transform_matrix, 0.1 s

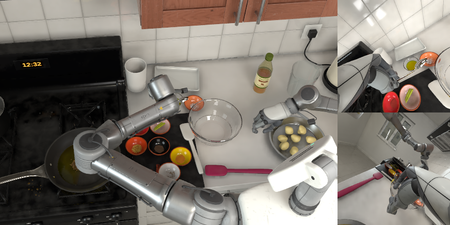R 519 -93 110, -1 33 -94, -13 94 33, 13, tips 16 30 122, 17 72 124, 7 47 80, -11 44 71. L 674 284 155, -5 -4 -100, -99 -9 5, 0, tips 17 -42 134, 26 -56 135, 7 -56 134, -11 -47 60. Camera -351 432 1433, 60 -11 -79, -14 -99 3
right matrix: -0.991 -0.131 -0.006 0.519 -0.126 0.936 0.330 -0.093 -0.038 0.328 -0.944 0.110; gripper: 0.013; thumb: 0.016 0.030 0.122; index: 0.017 0.072 0.124; middle: 0.007 0.047 0.080; ring: -0.011 0.044 0.071
left matrix: 0.095 -0.994 -0.050 0.674 -0.995 -0.093 -0.038 0.284 0.033 0.053 -0.998 0.155; gripper: 0.000; thumb: 0.017 -0.042 0.134; index: 0.026 -0.056 0.135; middle: 0.007 -0.056 0.134; ring: -0.011 -0.047 0.060

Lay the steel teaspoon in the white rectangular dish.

right matrix: -0.991 -0.131 -0.006 0.519 -0.126 0.936 0.330 -0.092 -0.038 0.327 -0.944 0.110; index: 0.018 0.073 0.123
left matrix: 0.095 -0.994 -0.046 0.677 -0.995 -0.093 -0.040 0.282 0.035 0.050 -0.998 0.154; thumb: 0.013 -0.053 0.130; index: 0.024 -0.050 0.133; middle: 0.006 -0.053 0.133; ring: -0.011 -0.046 0.061
